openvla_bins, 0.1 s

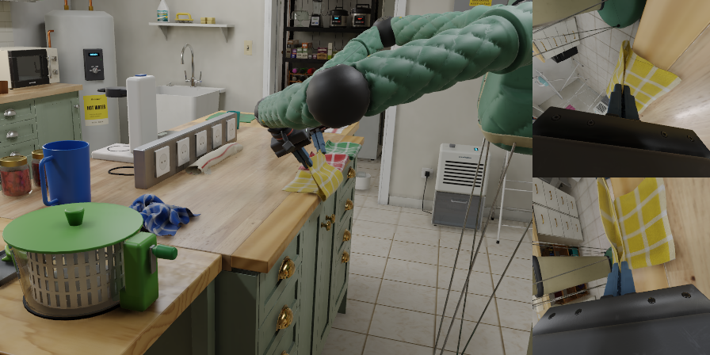R 180 -87 1713, 22 91 -35, -84 36 41, 2. L 123 -43 1561, 54 66 52, -84 36 41, 3. Base. Camera 1400, 2 -96 -28

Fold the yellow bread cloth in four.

123 132 131 125 130 121 0 122 132 131 126 131 121 4 128 128 128
